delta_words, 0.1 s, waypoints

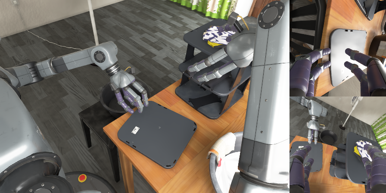R 214 362 544, -38 64 67, 60 -37 70, 151, tips 22 -87 176, 22 87 176, -22 87 176, -22 -87 176. L -25 667 587, 52 77 -37, 62 -64 -44, 41, tips 22 30 176, 22 -30 176, -22 -31 176, -22 30 176. Camera 1453, 0 72 70, 100 -1 0

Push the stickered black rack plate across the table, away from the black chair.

R right 0 L right 0 tipaway 0 close 1i500500500m500500500r500500500
